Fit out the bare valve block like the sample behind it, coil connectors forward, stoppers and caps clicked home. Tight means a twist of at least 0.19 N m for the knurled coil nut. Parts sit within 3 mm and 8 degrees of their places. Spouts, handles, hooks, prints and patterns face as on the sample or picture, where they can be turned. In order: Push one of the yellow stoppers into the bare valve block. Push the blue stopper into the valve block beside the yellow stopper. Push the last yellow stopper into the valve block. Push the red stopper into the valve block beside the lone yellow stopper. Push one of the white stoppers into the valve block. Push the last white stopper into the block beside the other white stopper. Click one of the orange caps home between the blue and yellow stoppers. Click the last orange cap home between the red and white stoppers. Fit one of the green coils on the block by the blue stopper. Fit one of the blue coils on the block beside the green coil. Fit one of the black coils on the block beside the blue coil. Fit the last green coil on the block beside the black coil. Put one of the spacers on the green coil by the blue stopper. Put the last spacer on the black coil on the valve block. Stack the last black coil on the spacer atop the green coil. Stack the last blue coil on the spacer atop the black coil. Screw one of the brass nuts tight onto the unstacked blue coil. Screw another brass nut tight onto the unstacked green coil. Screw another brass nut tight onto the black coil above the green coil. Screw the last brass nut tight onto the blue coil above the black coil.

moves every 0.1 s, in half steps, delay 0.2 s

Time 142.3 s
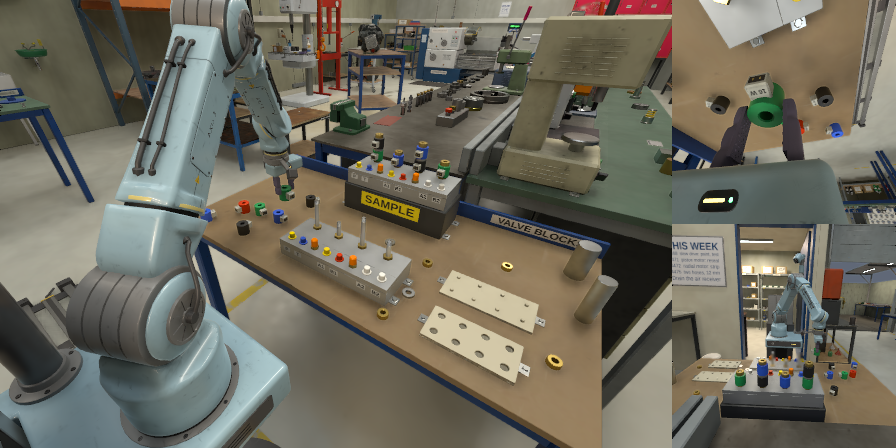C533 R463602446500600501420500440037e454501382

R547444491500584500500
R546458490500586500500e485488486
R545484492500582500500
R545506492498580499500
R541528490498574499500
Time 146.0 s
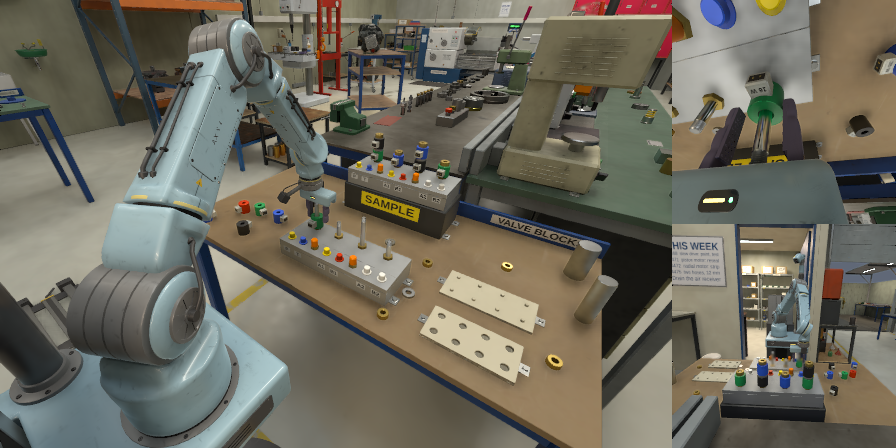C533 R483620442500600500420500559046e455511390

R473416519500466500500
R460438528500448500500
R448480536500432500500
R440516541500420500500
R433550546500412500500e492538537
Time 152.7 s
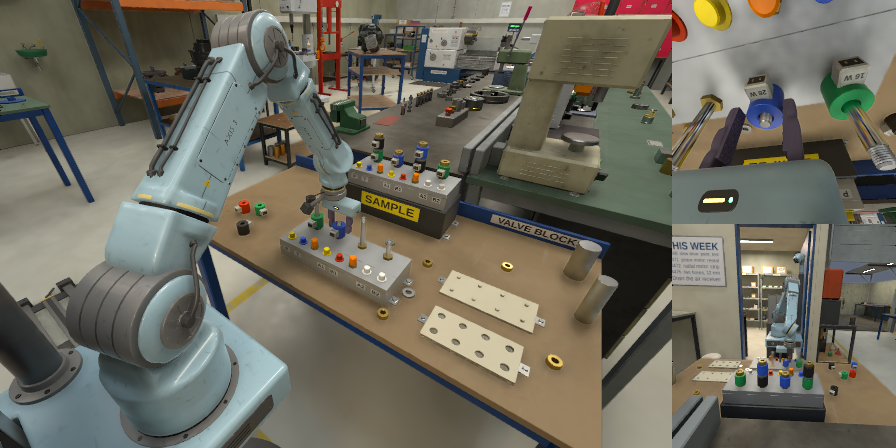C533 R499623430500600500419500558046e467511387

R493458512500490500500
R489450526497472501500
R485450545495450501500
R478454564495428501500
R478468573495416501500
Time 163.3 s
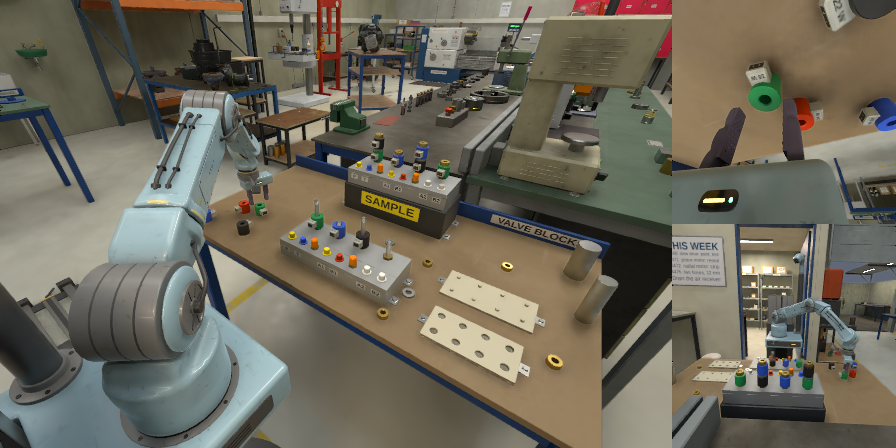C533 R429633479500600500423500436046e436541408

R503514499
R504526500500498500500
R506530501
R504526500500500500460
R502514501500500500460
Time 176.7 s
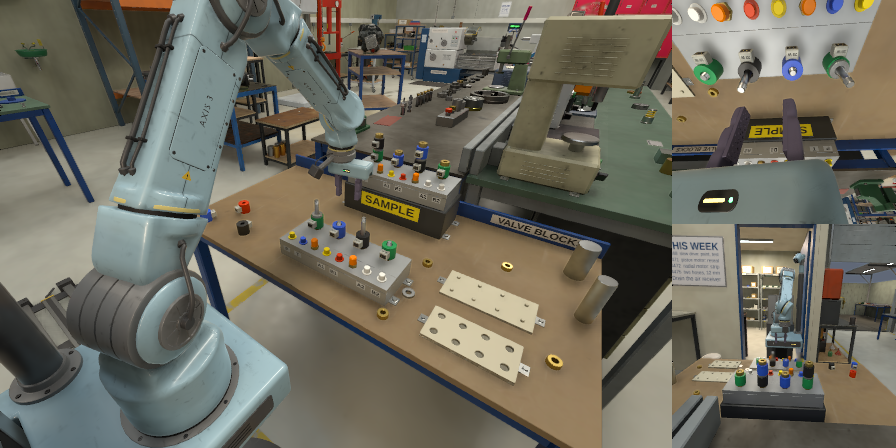C533 R508594417501600500407500537041e468493367

R581534415500450500500
R579544419498452499500
R577550422500454500500
R563562433500460500500
R552578445500468500500
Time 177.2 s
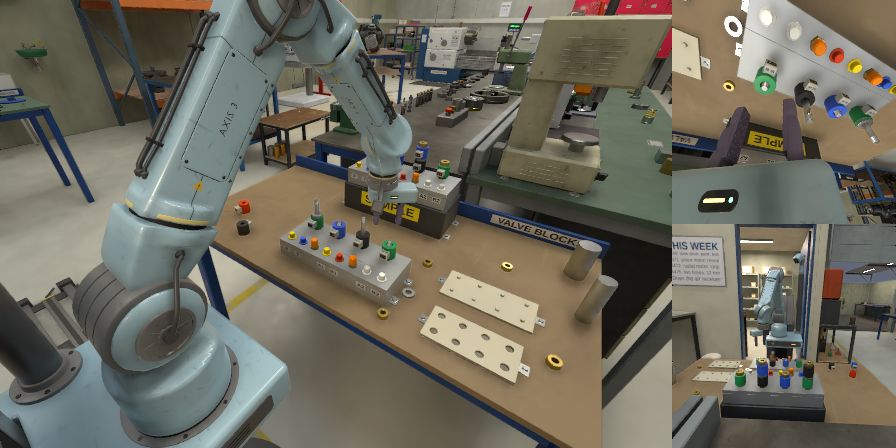C533 R530603395500600500400500491041e486496358

R536586463501478498500
R524592475501486498500
R514590485500492500500
R507584492500496500500
R505570496
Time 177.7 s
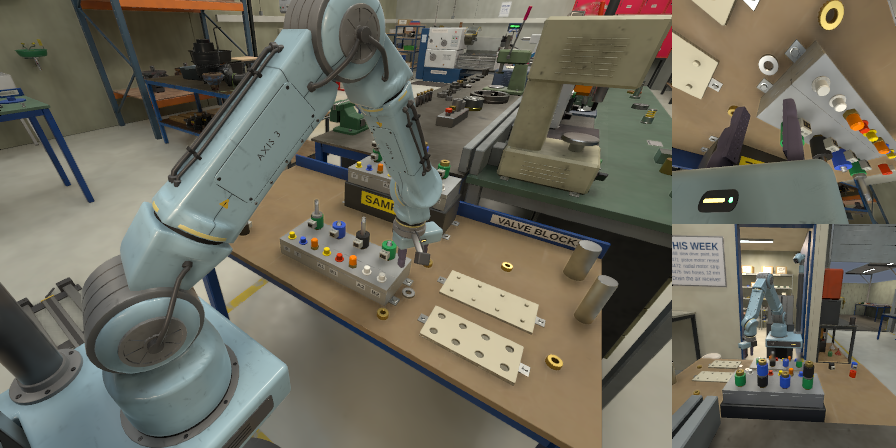C533 R541625383500600500405500468041e504509357

R503548499
R500526500
R500510500
hold
R500500500
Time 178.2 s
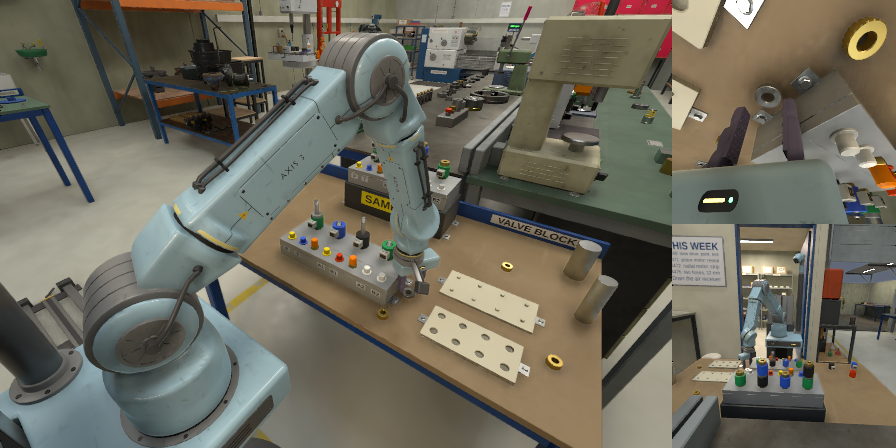C533 R542639382500600500406500467041e509517360

R500500500500498500500
hold
hold
R500510500
R503520499
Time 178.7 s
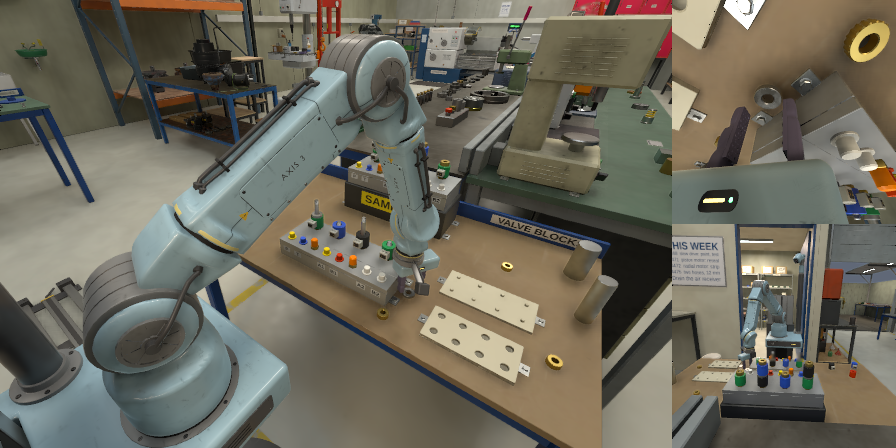C533 R542639382500600500406500466041e509517360

R504524500
R504518500500500500460
R502510501
hold
hold
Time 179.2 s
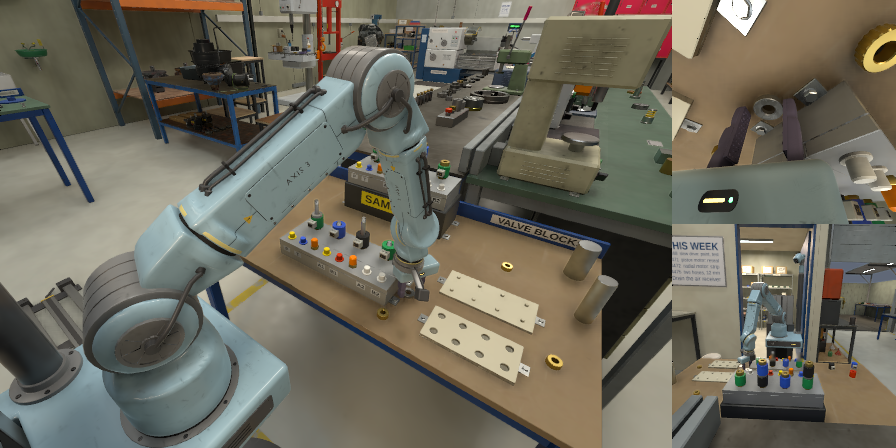C533 R542644382500600500406500466036e511520361

R500500500
hold
R500496500
R500480500
R499458502
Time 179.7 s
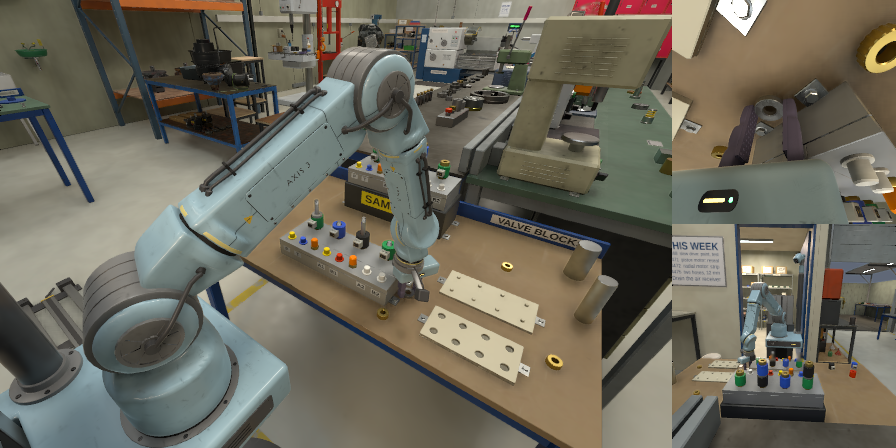C533 R542644382500600500406500466030e512521361

R495424504
R490394508e443428482
R480380521e429424486
R470384535e428432487
R453398556
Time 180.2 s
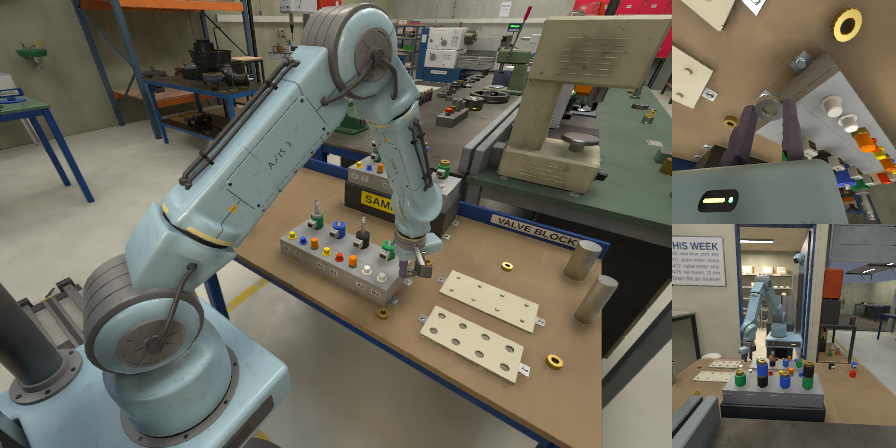C533 R540622384500600500406500466030e500505357

R436420571
R426450584
R424470588
R429482584
R442494566
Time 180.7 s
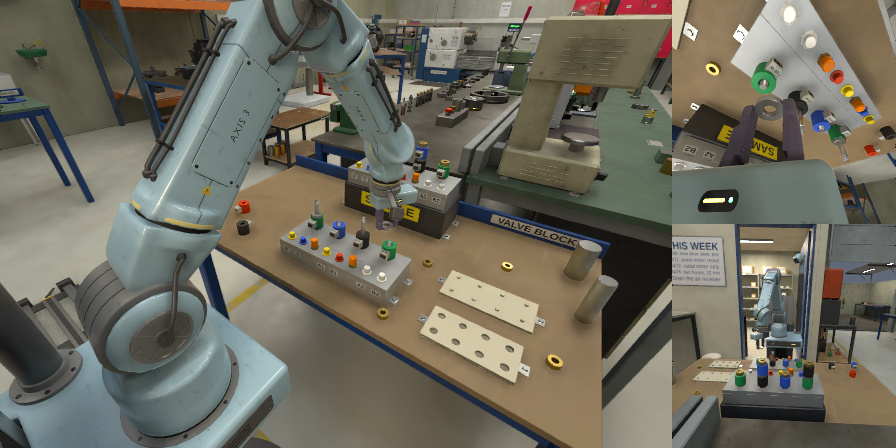C533 R526604401500600500406500466030e485496359

R466508541
R484516519
R496512507
hold
R501500498
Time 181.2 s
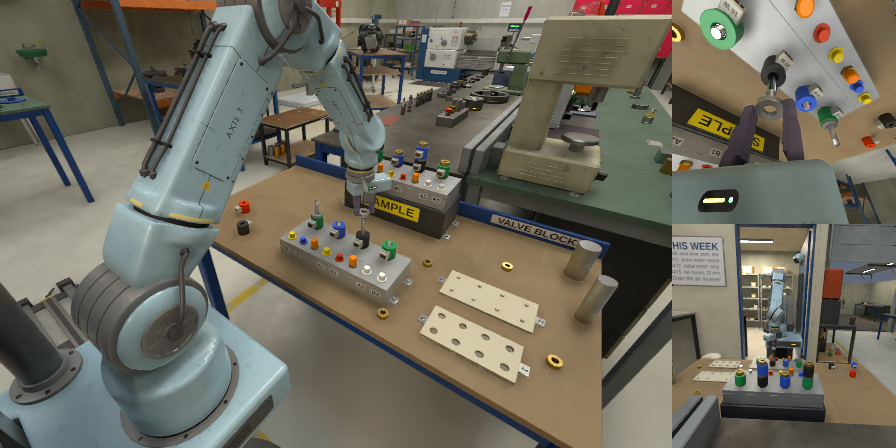C533 R515604414500600500406500466030e478497367

hold
hold
hold
R501510498
R503520499
R503534499
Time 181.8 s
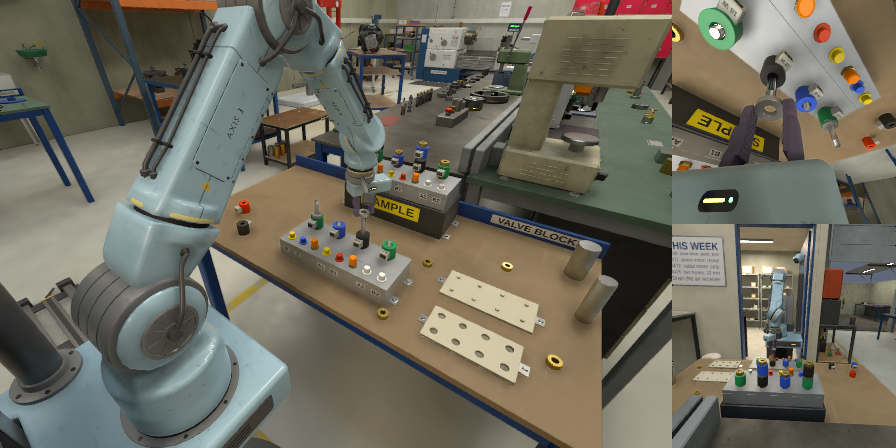C533 R515604414500600500406500466030e478498367

R500542500
R498550499
R500552500
R500538500
R500522500
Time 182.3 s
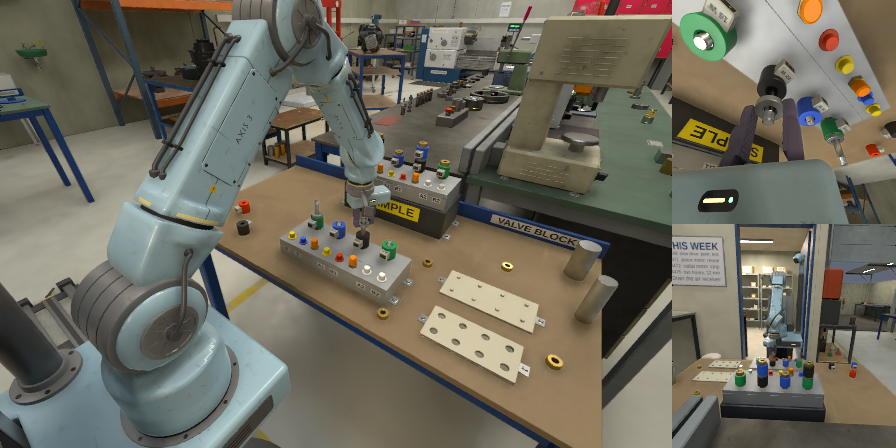C533 R515615414500600500406500466030e483504372

R500510500
hold
hold
R500502500500500500510
hold
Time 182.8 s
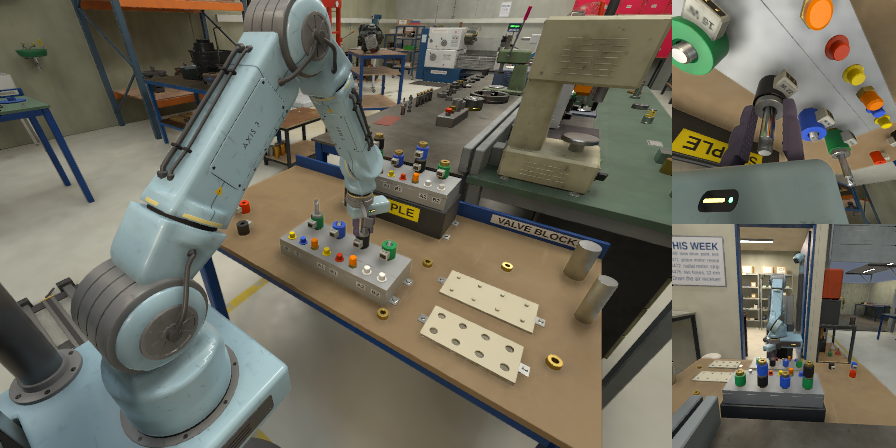C533 R516620414500600500406500466030e484505373

hold
hold
R497490501
R496474500
R487450502500496500500
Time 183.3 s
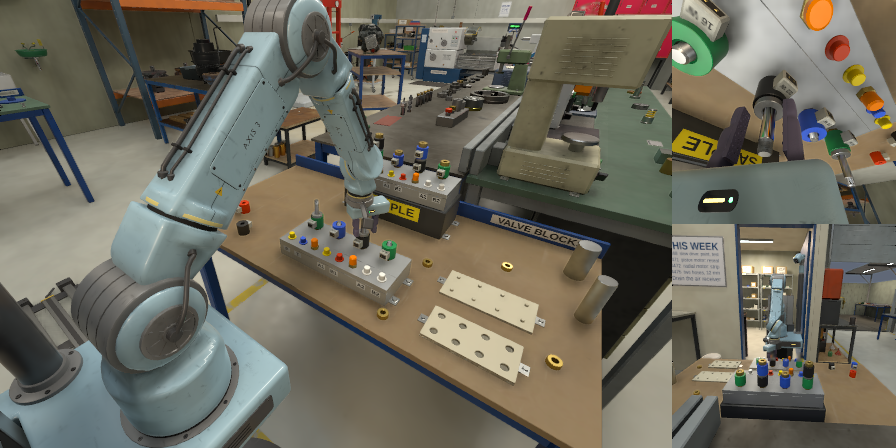C533 R515619414500600500406500466041e483505373

R478426506500486500500
R458414517500470500500
R432422527500452500500
R410444537498436499505
R397464543498426499500
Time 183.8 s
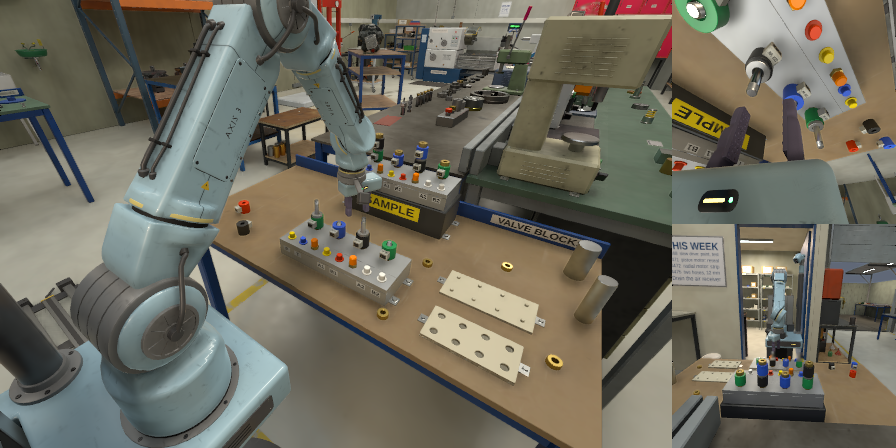C533 R506601417500600500415500447041e475495365

R393484546500422500500e463494511
R388502547500420500500
R389518546500422500500
R392530545499424502500
R397542543499426502500
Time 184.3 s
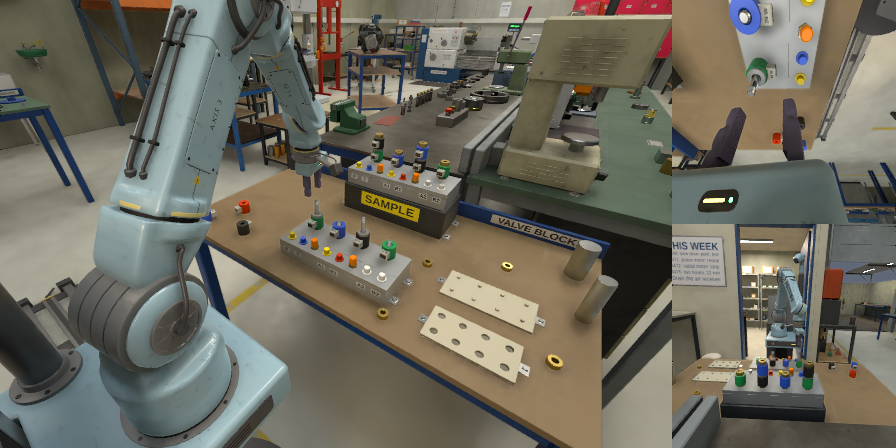C533 R477598430501600500472500404046e465494369

R400552543500428500500
R404562540502430501500
R407566538502434501500
R409568539502436501500
R411568536500438500500
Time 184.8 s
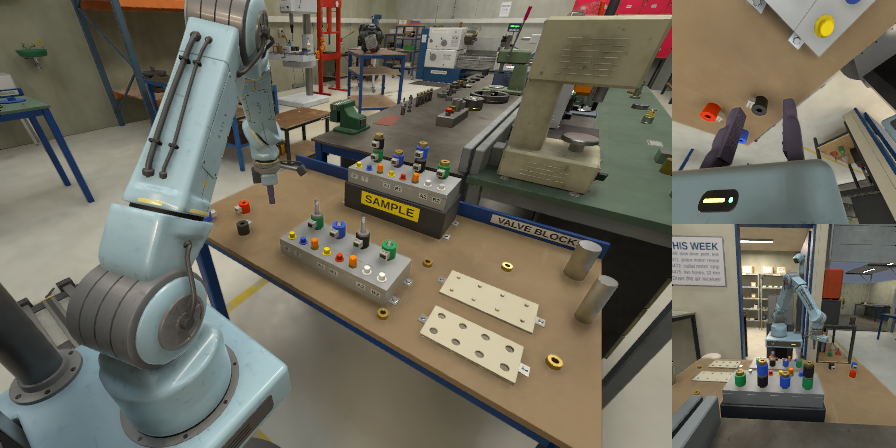C533 R450612441500600500538500408046e460505383

R420566532500444500500
R431564529500450500500
R453552521502466501500
R475540511502482501500
R492522502
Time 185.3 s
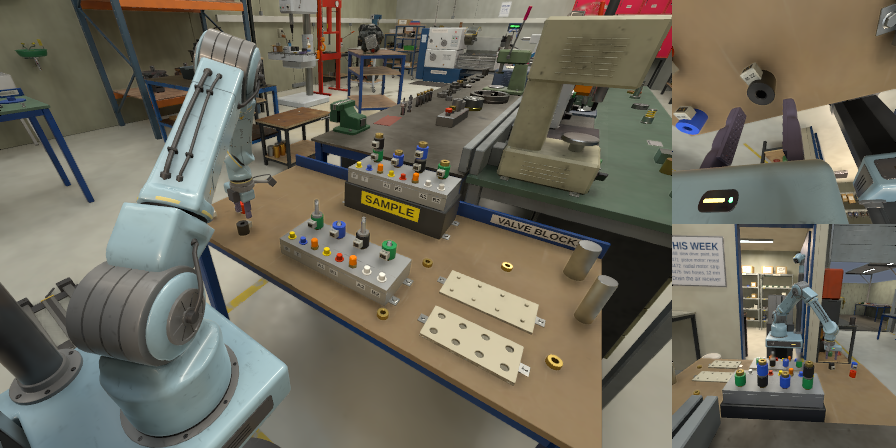C533 R432628449501600499576499435046e454517395

R500508500500498500500
R500502500
hold
hold
R502512501
R502526501
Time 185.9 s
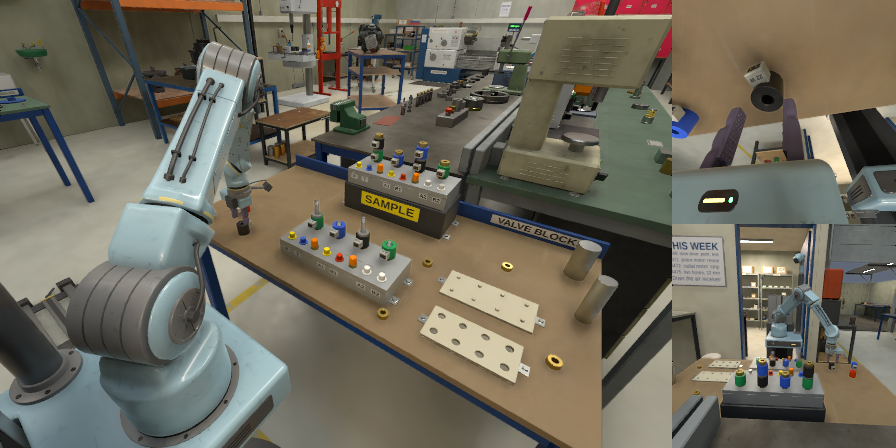C533 R430633450500600500579500439046e452522399

R502532501
R500526500500502500460
R499514502500502500460
R497504501500500500460
R500502500500500500461
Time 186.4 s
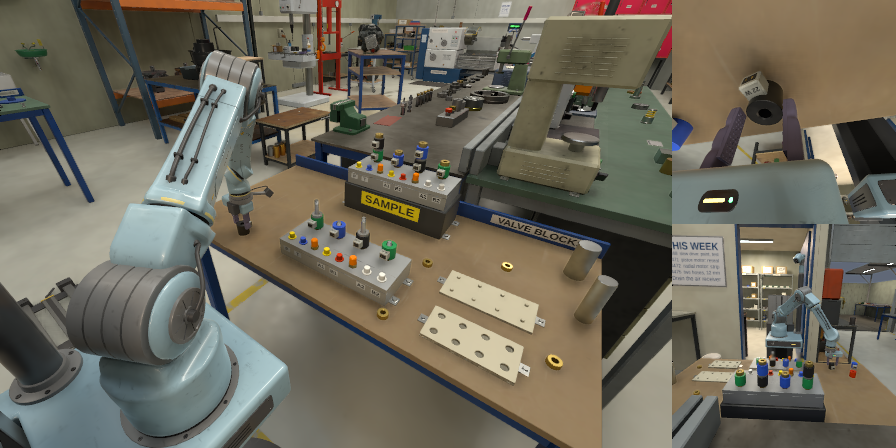C533 R430638450500600500579499438046e452526401

hold
hold
R501498498
R503484499500504500500
R507464500500512500500
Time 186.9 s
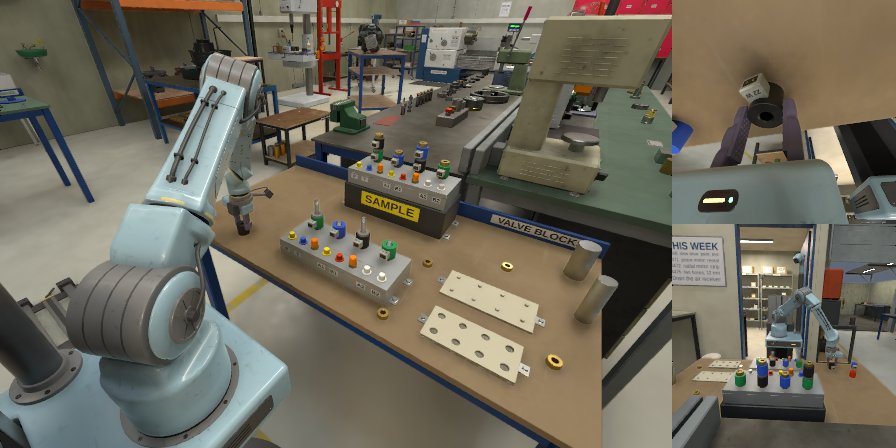C533 R430639450500600500579499438037e452526401

R520444498502536501500e499456474
R535434495502562501500
R545434494500580500500
R551438493498588499500
R550440495500588500500
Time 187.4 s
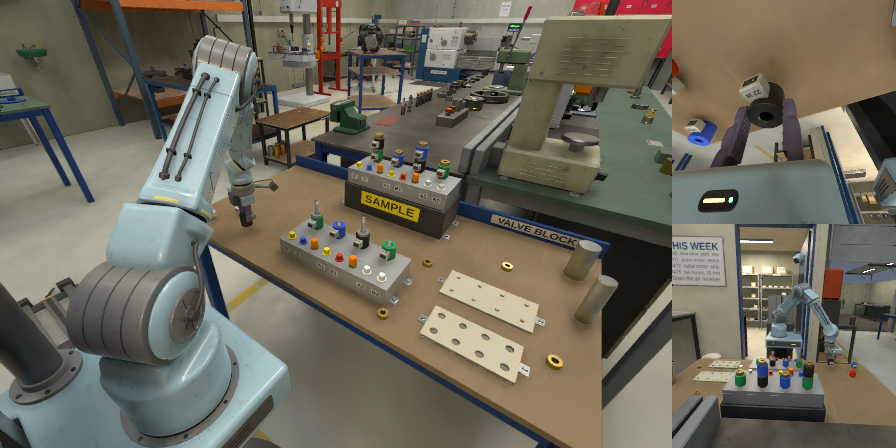C533 R435627449500600500553500415037e452515394

R550438495500588500500
R552440494500590500500
R551440493500590500500
R548440494500588500500
R550440495500588500500
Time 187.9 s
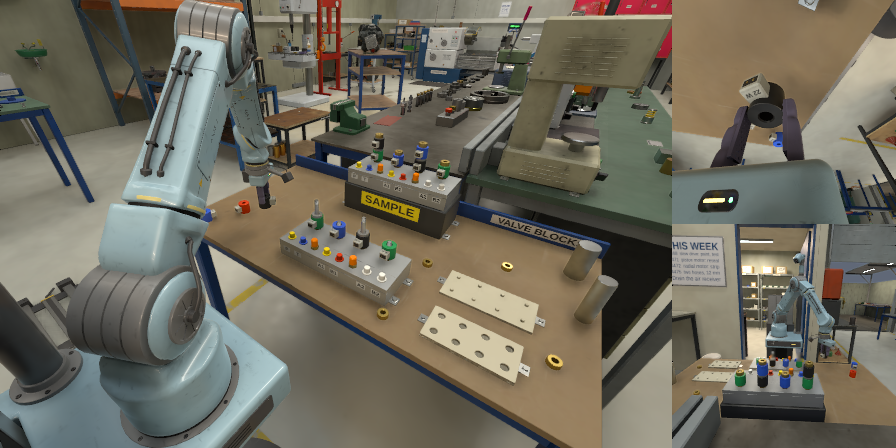C533 R448612448500600500480500402037e452507387

R551444493500588500500
R551448493498588499500
R550452495498588499500
R550458495500588500500
R551466493500590500500e488492493
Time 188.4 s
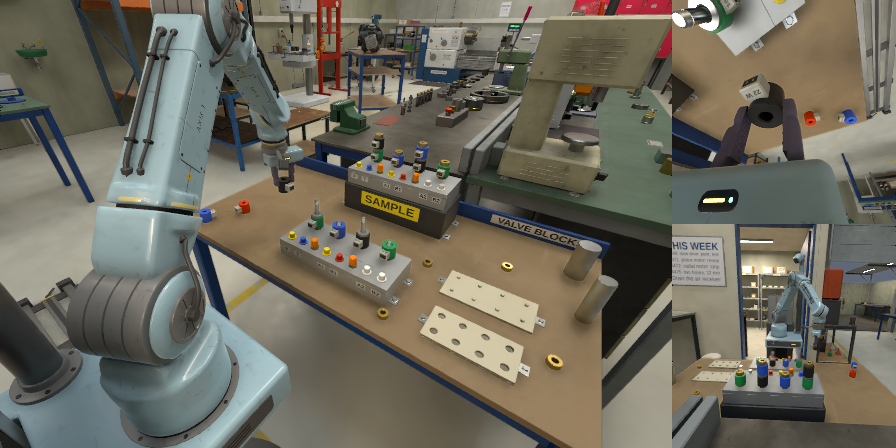C533 R463595445500600500410500457037e450498379

R551480493500588500500
R550500495500588500500
R551518493500586500500
R545530494500580500500
R537534496500566500500
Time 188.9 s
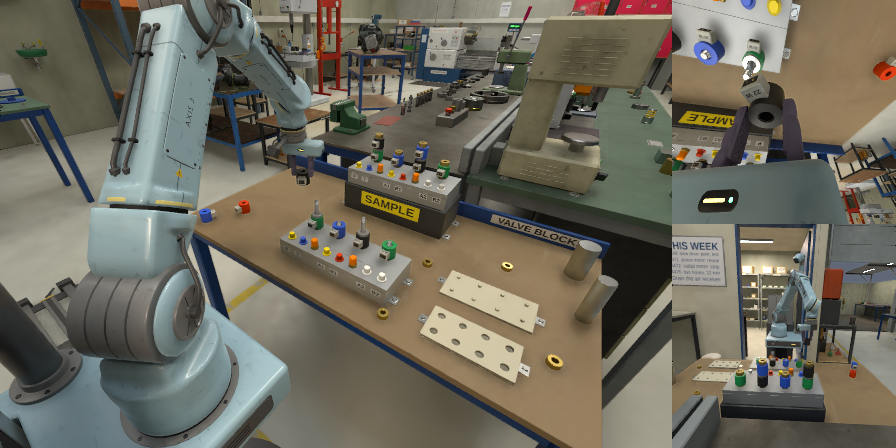C533 R476591443500600500408500538037e449498379

R524534498498542499500
R513528498498522499500
R504516498
hold
hold
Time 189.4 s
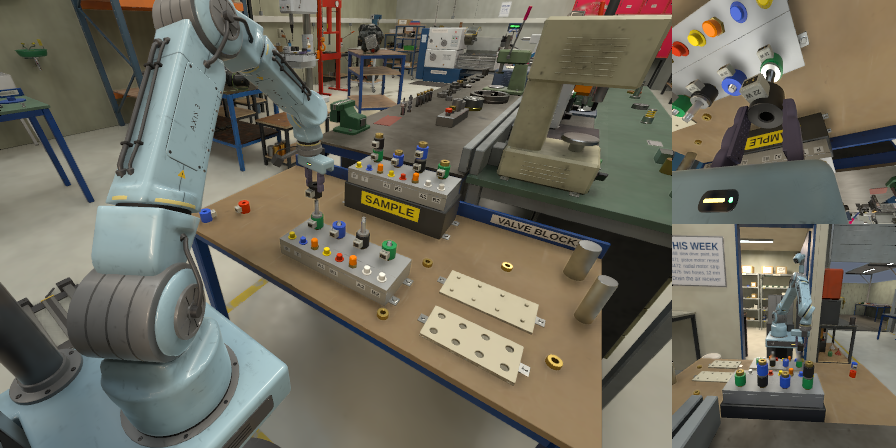C533 R483598443500600500432500574037e449503384

R500500500500500500500
hold
R500506500
R501516498500498500500
R503528499
R501536498
